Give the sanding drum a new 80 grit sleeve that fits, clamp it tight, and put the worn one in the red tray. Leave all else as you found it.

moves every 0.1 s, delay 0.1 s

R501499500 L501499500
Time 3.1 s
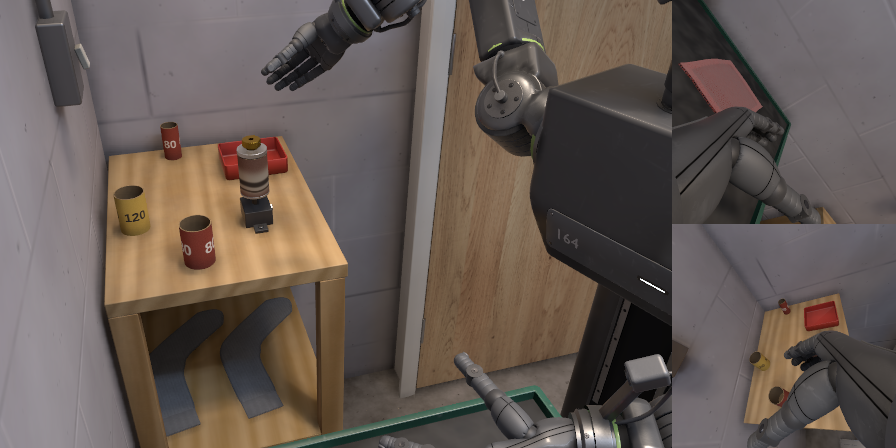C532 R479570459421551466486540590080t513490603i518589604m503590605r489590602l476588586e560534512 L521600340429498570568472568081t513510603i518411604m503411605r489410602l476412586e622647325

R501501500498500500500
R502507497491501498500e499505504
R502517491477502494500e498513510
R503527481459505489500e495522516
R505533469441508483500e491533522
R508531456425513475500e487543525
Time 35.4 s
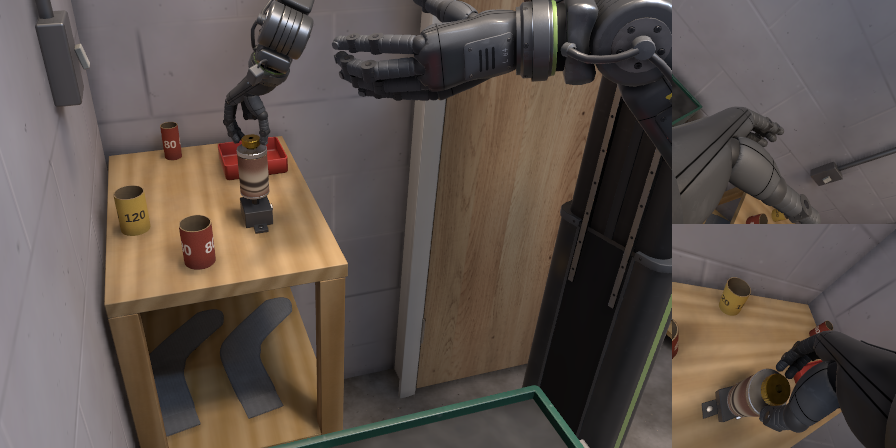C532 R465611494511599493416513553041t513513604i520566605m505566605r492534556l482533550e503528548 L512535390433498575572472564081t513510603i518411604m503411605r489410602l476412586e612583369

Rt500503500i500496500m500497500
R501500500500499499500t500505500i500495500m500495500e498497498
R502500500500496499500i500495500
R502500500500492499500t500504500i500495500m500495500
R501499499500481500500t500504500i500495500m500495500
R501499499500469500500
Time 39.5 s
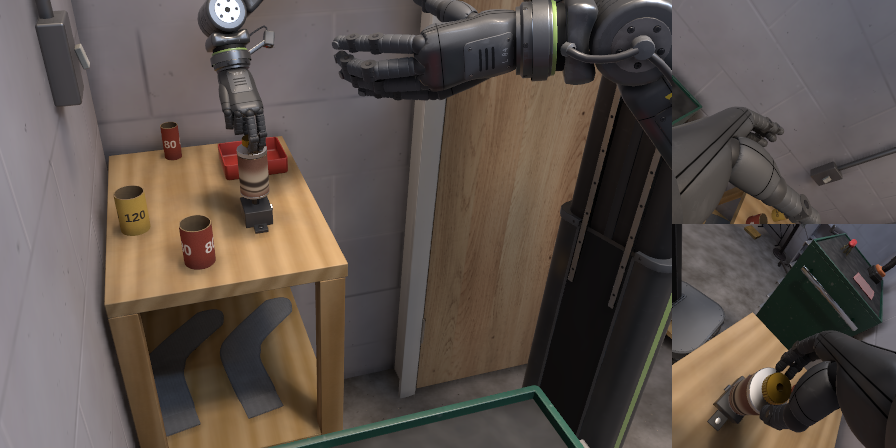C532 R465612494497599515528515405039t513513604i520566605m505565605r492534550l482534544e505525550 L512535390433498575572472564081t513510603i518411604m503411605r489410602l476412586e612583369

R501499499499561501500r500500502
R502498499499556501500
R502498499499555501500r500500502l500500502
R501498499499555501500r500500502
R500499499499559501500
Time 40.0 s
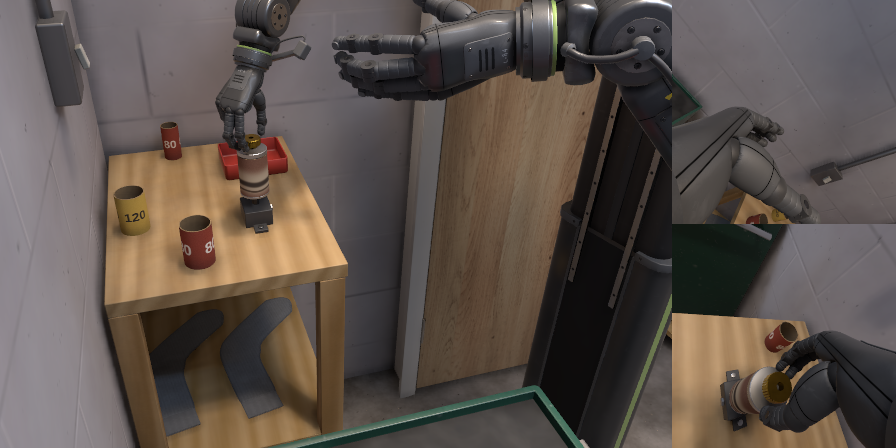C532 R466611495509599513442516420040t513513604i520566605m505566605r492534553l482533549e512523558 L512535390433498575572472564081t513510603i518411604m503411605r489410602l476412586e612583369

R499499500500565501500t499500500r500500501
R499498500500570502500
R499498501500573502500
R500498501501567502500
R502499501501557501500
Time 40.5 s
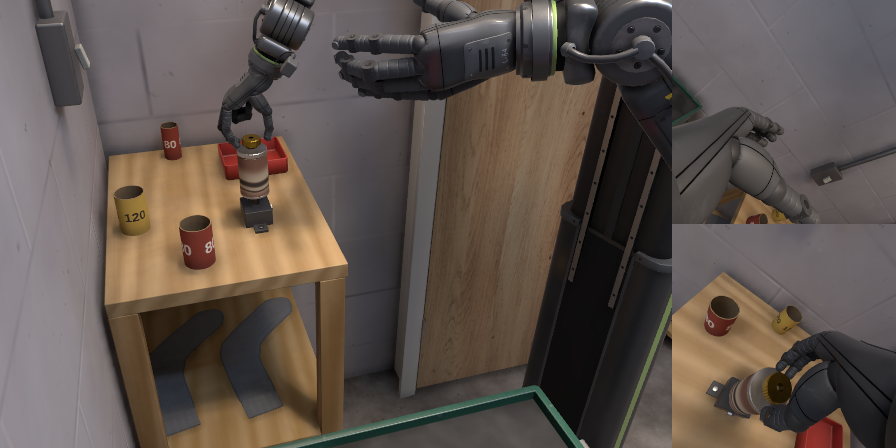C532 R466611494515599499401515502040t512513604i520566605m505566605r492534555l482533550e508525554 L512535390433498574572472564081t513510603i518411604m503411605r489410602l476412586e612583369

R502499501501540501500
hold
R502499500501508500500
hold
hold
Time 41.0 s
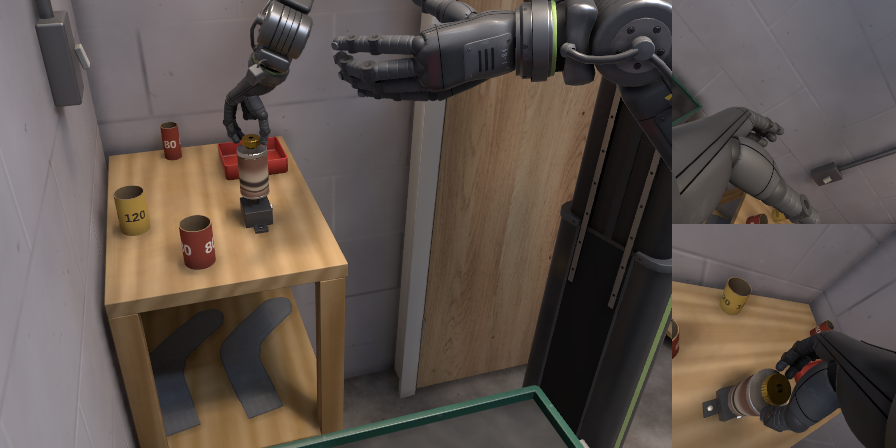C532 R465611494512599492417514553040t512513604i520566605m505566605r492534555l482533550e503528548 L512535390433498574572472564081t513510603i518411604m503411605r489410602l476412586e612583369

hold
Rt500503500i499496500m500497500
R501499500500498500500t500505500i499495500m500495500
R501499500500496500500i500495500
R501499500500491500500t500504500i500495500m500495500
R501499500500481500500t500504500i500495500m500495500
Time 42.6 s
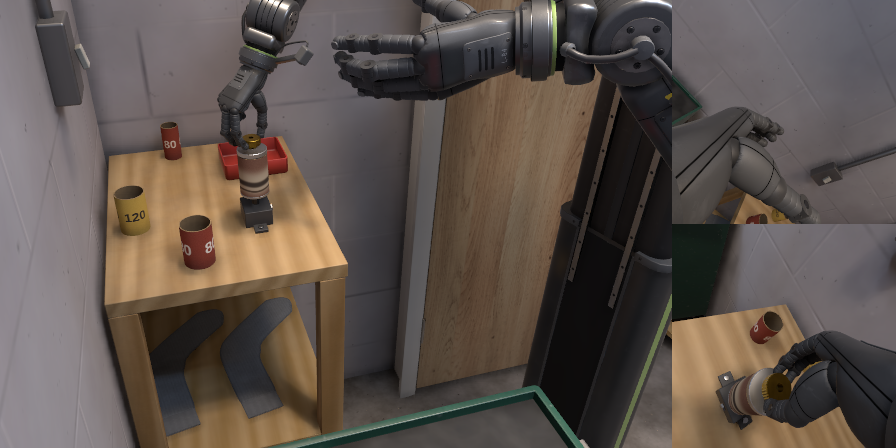C532 R465611494510599511433515427025t513520604i521558605m505558605r492534551l482533547e512524558 L512535390433498575572472564081t513510603i518411604m503411605r489410602l476412586e612583369

R502499499499441500500r500500498l500501498
R502498499499439500500
R502498499499437500500
R503499500499436499500t500517495r500501499l500501499e478505474
R503499500499436499500
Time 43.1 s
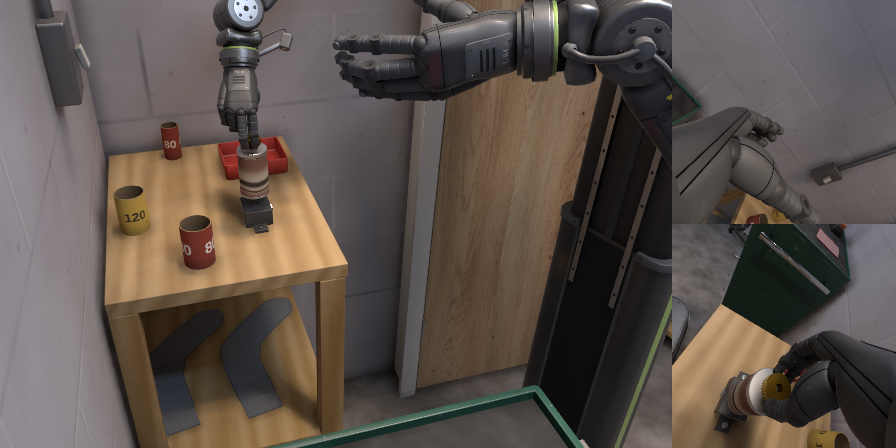C532 R465611494498599515513515402025t513520604i521558605m505557605r492534549l482534544e507525553 L512535390433498574572472564081t513510603i518411604m503411605r489410602l476412586e612583369

R503498500500436499500
R502498500500437500500e477504467
R502499501501441500500r500501499l500500499
R502498501501447500500
R502498501501461500500
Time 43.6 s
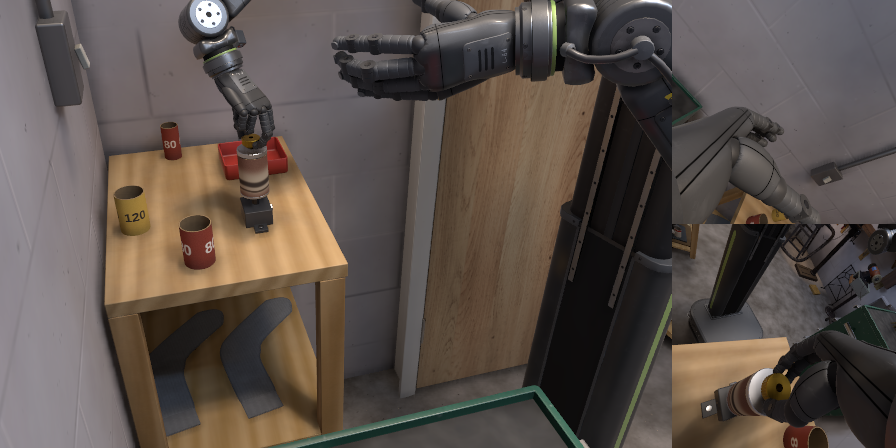C532 R466611494488599506586514451025t513520604i521558605m505557605r492535548l482535543e498527541 L512535390433498574572472564081t513510603i518411604m503411605r489410602l476412586e612583369

R501499500501477500500
hold
hold
hold
R501499500501500500500t499512497i498491498m500495498
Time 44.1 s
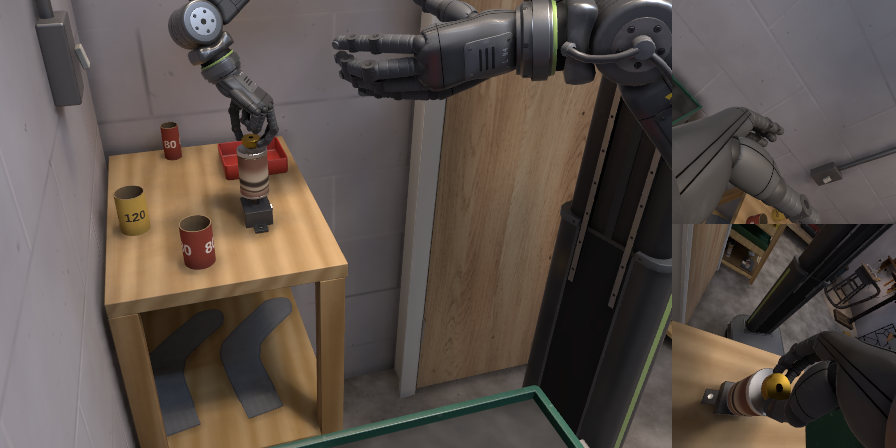C532 R466611494486599502598514485025t513520604i521558605m505557605r492536547l482535543e495527536 L512535390433498575572472564081t513510603i518411604m503411605r489410602l476412586e612583369

Rt499509498i498494499m500496499
R501499500500502500500t500503500i500498500m500498500
R501499500500506500500t500499500i501500500m500500499
R501499500500515500500t500499500i501501500m500501500
R501499499500527500500t500499500i500501500m500502500
R501499499500544500500t500498500i500502500m500502500e510497518
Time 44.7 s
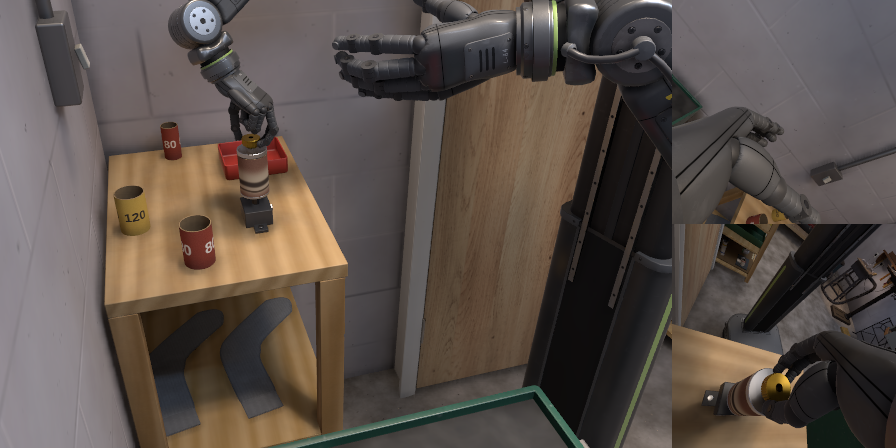C532 R466611494487599503597514478029t513518604i521560606m505559605r492536547l482535543e496528537 L512535390433498575572472564081t513510603i518411604m503411605r489410602l476412586e612583369

R501499499500559501500t500495500i500505500m500505500r500499501l500500501
R501499499500568501500t500495500i499506500m500505500r500498503
R501498500500572500500m500504500r500499505l500499503
R501498500500574500500r500499504l501498505e524491531
R500498500499573500500
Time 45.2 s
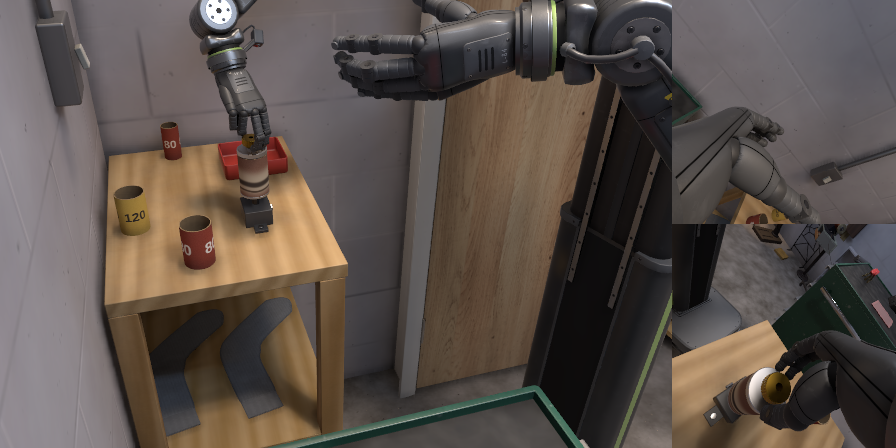C532 R465611494493599513549515414039t513513605i520566606m505565605r492534550l481535544e503526548 L512535390433498575572472564081t513510603i518411604m503411605r489410602l476412586e612583369

R500499499499568501500r500500502l500500503
R501499499498561501500l500500501
R501498498499556501500r500500502l500500502
R501498498499555501500
R501498499499555501500r500500502
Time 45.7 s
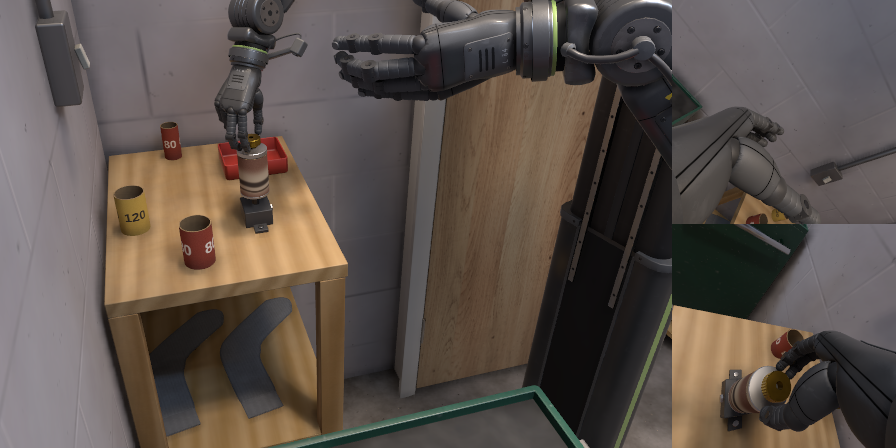C532 R465611495507599514455516412041t513513605i520566606m505566605r492534554l482533549e511524557 L512535390433498575572472564081t513510603i518411604m503411605r489410602l476412586e612583369

R501498500499559501500
R500498500499565502500
R499498500500570502500
R499498500500573502500
R500499501501567502500
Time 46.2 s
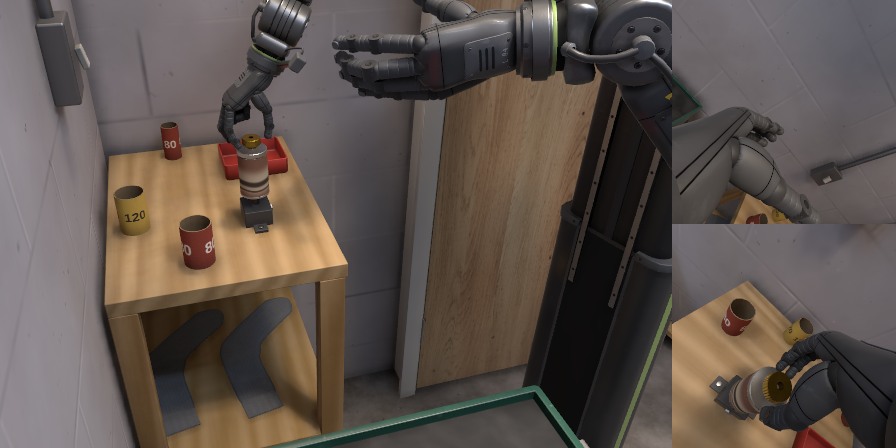C532 R466611494515599503403515481041t513513605i520566606m505566605r492534555l482533550e510525556 L512535390433498575572472564081t513510603i518411604m503411605r489410602l476412586e612583369

R501499501501557501500e478504475
R502499501501539501500
R502499500501522500500
hold
hold
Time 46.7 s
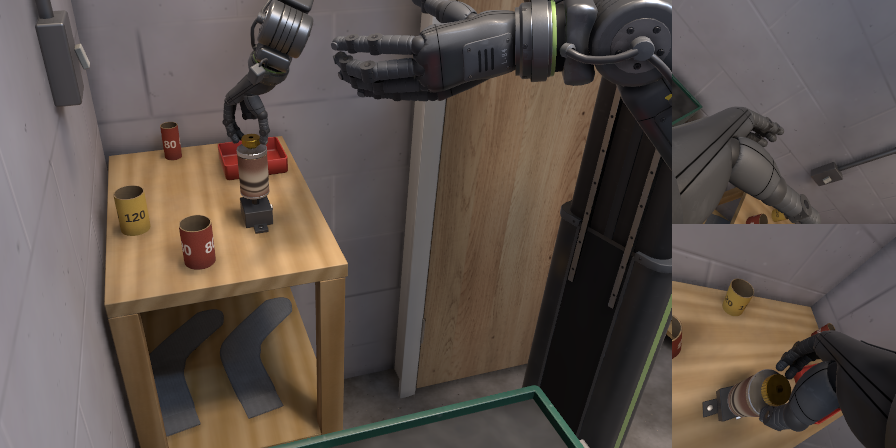C532 R465611494512599493416514552041t513513605i520566606m505566605r492534555l482533550e503527548 L511535390433498574572472564081t513510603i518411604m503411605r489410602l476412586e612583369

hold
R501499500
R501499500500499500500t500503500i500495500m500497500
R501499500500498500500t500505500i500494500m500495500
R501499500500497501500t500505500i500494500
R502499500500495501500t500505500i500494500m501495500
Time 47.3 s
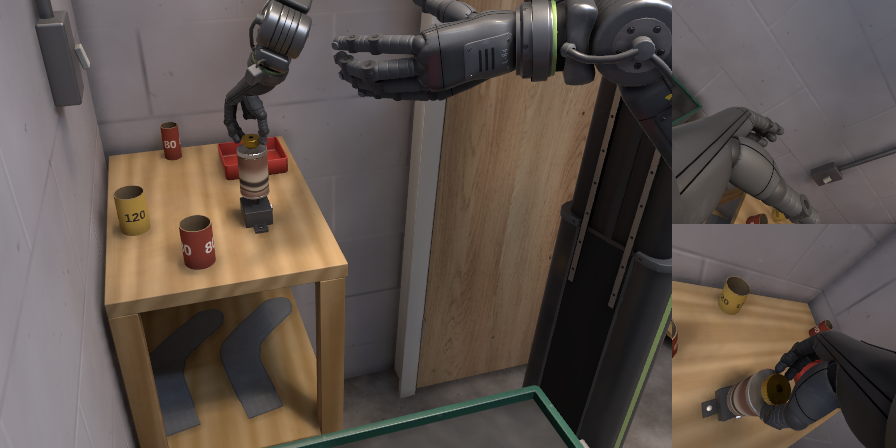C532 R465611494512599493417514554035t513515605i520563606m505563605r492534555l482533550e502527547 L512535390433498575572472564081t513510603i518411604m503411605r489410602l476412586e612583369

R502499500500490500500t500504500m501495500
R501499500500480500500t500504500m500496500
R501499500500468500500t500504499i499496499m500499499
R501499499499454500500t500511497i499493498m500496498r500500498l500500498
R502499499499445500500t500518495i499490497m500493497l501500498
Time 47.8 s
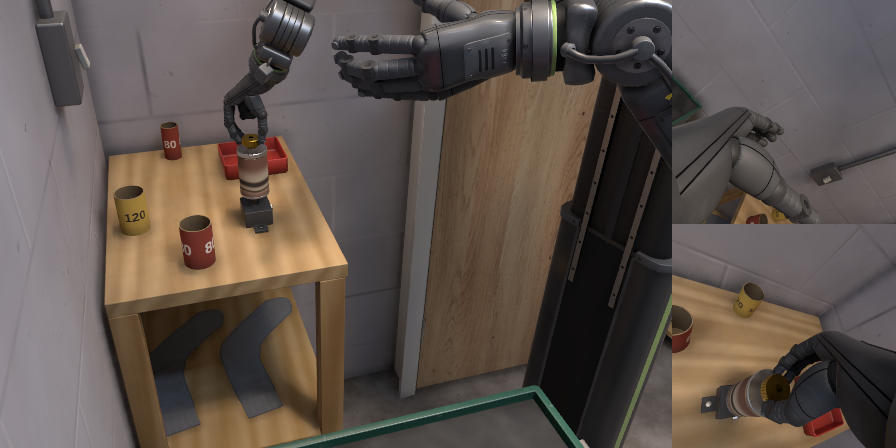C532 R465611494513599496407514534027t514518605i520558606m505558605r492534555l482533550e505526550 L512535390433498575572472564081t513510603i518411604m503411605r489410602l476412586e612583369

R502499499500440500500r500500497
R502499499500438500500t500518495i499489497m500492497l501500498
R502499499500439500500r500500498
R502499499499441501500i498489497r500500498l500500498
R502498499499443501500r500500498l500500498
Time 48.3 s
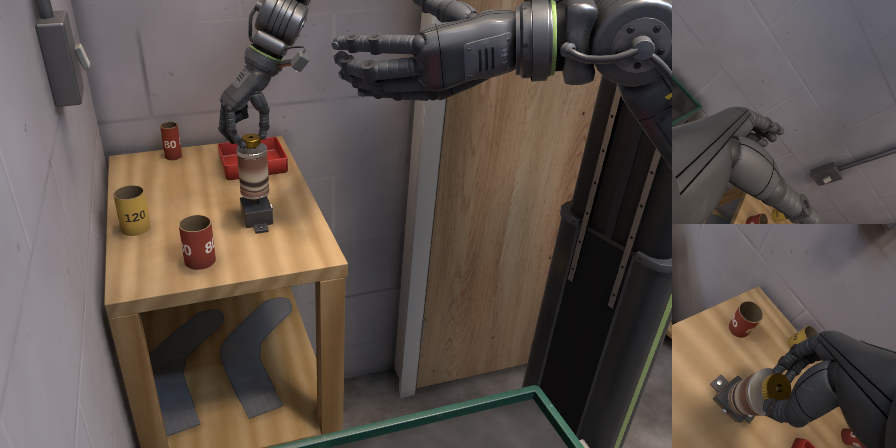C532 R465611494513599508414515452025t513520604i521557605m505558604r492534552l483533547e512524558 L512535390433498575572472564081t513510603i518411604m503411605r489410602l476412586e612583369

R502498500499445501500
R502499500499443500500r499500498l500500498
R502499500499441500500e484502485
R502499499499438499500
R502498499499437499500t501516496r500501499l500501499
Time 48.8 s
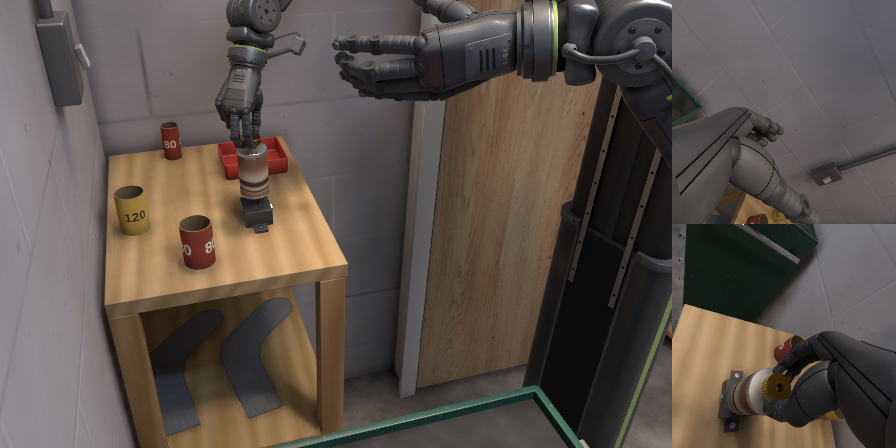C532 R466611494502599515479515403025t513521604i521558605m505559604r492533549l482533544e510524556 L512535390433498574572472564081t513510603i518411604m503411605r489410602l476412586e612583369

R502498500499437499500
R503499500500437499500e476505470
R503499500500437499500
R502498500500437500500r500501499l500501499
R502498501500441500500
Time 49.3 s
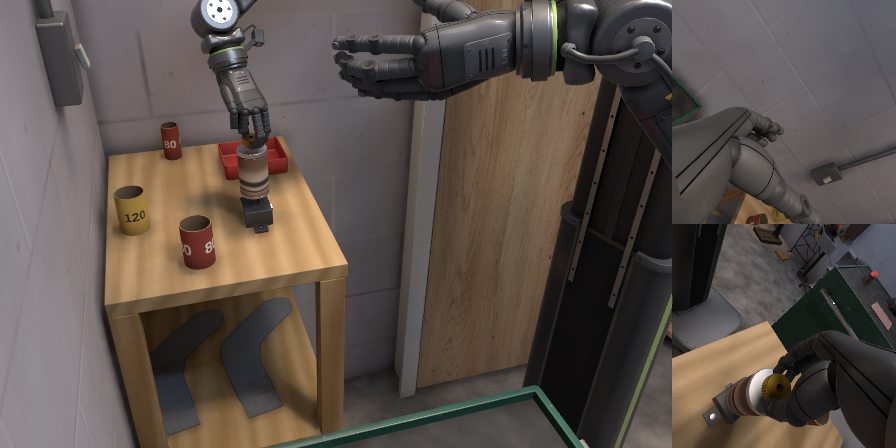C532 R466611494490599510566514426025t514520604i521557605m505558604r492534548l482534544e501526546 L512535390433498574572472564081t513510603i518411604m503411605r489410602l476412586e612583369

R502498501501448500500e484502474
R502499500501463499500
R501498500501479499500
hold
hold
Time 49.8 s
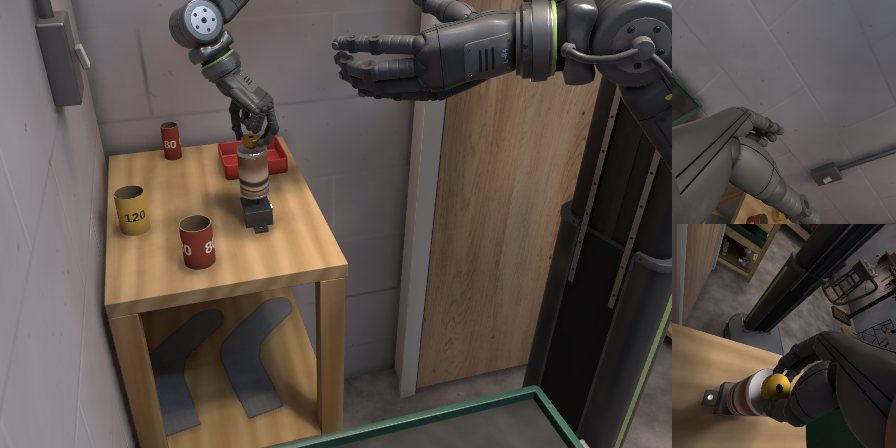C532 R466611494487599502598513485025t514520604i521557605m505558604r492535547l482535543e495527536 L512535390433498575572472564081t513510603i518411604m503411605r489410602l476412586e612583369

hold
Rt500516495m500492498r500501499
R501499500500502501500t500508498i499495499m500496499r500501500
R501499499500506501500t500499500i500501500m500500499r500499500
R501499499500515500500m500501500r500499500
R501499499500527500500t500498500i500501500m500501500
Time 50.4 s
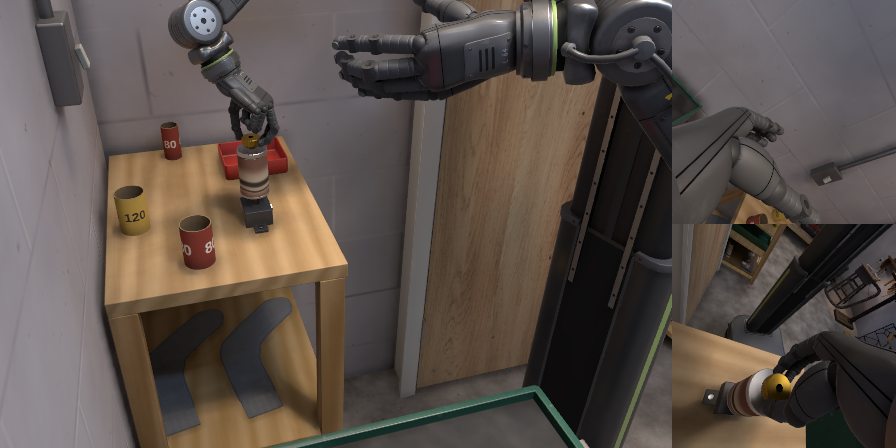C532 R466611494486599502598514483027t513519604i521558606m506559605r492536547l482535543e496527537 L512535390433498575572472564081t513510603i518411604m503411605r489410602l476412586e612583369

R501499499500544500500t500498500i500502500m500502500e511497518
R501499500500559500500t500497500i500503500m500503500
R501499499500569500500t500495500i499507499m500506500r500499502l500499501
R501499500500573500500i499505499m500504500r500499505l500498505
R501499500499574500500i499503500l500499503
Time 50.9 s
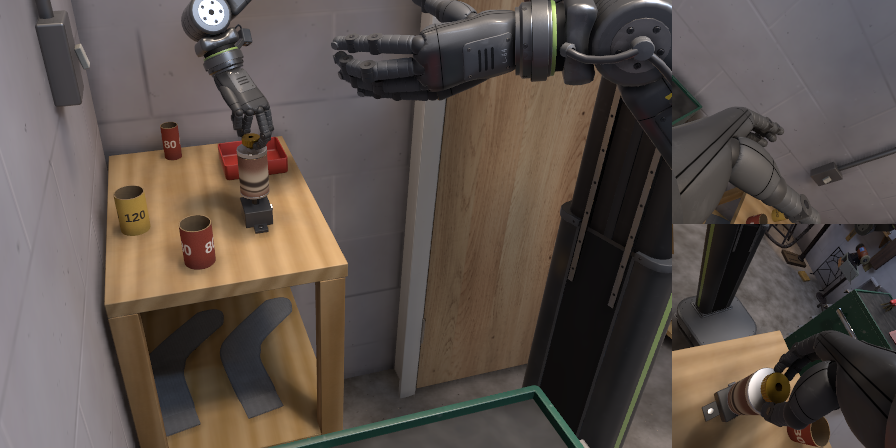C532 R465611494490599511566515427035t513515604i521563606m506563605r492535547l482535543e501526545 L511535390433498575572472564081t513510603i518411604m503411605r489410602l476412586e613583369

R500498500499572501500t499499500
R500498500499567501500r500500502l501499502
R501498499499561501500m500501501l501499503
R501498498498557501500r500500502
R501498498498555501500r500500502
